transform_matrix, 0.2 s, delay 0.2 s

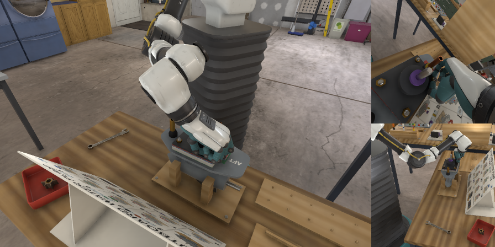R 500 -412 190, 0 0 -100, 64 77 0, 3, tips 17 34 105, 20 61 107, 6 43 71, -9 40 63, -21 39 56. Base. Camera 780 -631 562, -70 38 -61, 47 88 1
matrix: -0.768 0.640 -0.001 0.500 0.640 0.768 0.000 -0.412 0.001 -0.001 -1.000 0.190; gripper: 0.003; thumb: 0.017 0.034 0.105; index: 0.020 0.061 0.107; middle: 0.006 0.043 0.071; ring: -0.009 0.040 0.063; little: -0.021 0.039 0.056
base: 0.000 0.000 0.000

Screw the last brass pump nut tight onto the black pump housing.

matrix: -0.986 0.165 -0.005 0.503 0.165 0.986 0.003 -0.410 0.005 0.002 -1.000 0.190; gripper: 0.000; thumb: 0.018 0.037 0.106; index: 0.018 0.062 0.107; middle: 0.006 0.043 0.075; ring: -0.010 0.040 0.066; little: -0.021 0.039 0.059
